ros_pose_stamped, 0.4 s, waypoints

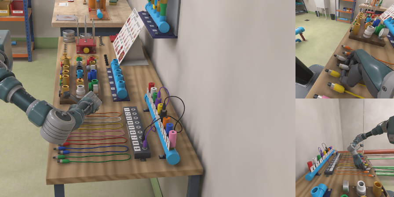R 325 29 -2, -50 0 -86, 1 100 0, 12, tips 18 28 106, 17 66 108, 7 44 74, -10 40 66, -21 39 59. Base. Camera 369 -1564 915, 18 88 -44, 98 -18 5
pose: {position: {x: 0.3249, y: 0.0293, z: -0.0017}, orientation: {x: -0.005, y: -0.965, z: 0.000, w: 0.261}}
gripper: {position: 0.0124}
thumb: {thumb_x: 0.0175, thumb_y: 0.0278, thumb_z: 0.1062}
index: {index_x: 0.0173, index_y: 0.0664, index_z: 0.1079}
middle: {middle_x: 0.0067, middle_y: 0.0439, middle_z: 0.0738}
ring: {ring_x: -0.0097, ring_y: 0.0399, ring_z: 0.0660}
little: {little_x: -0.0212, little_y: 0.0389, little_z: 0.0594}
base: {forward: 0.0000, left: 0.0000, turn_left: 0.000}

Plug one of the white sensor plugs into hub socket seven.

pose: {position: {x: 0.3248, y: 0.0290, z: -0.0024}, orientation: {x: -0.005, y: -0.965, z: 0.001, w: 0.261}}
gripper: {position: 0.0069}
thumb: {thumb_x: 0.0175, thumb_y: 0.0328, thumb_z: 0.1062}
index: {index_x: 0.0183, index_y: 0.0613, index_z: 0.1077}
middle: {middle_x: 0.0066, middle_y: 0.0439, middle_z: 0.0740}
ring: {ring_x: -0.0098, ring_y: 0.0404, ring_z: 0.0655}
little: {little_x: -0.0216, little_y: 0.0387, little_z: 0.0589}
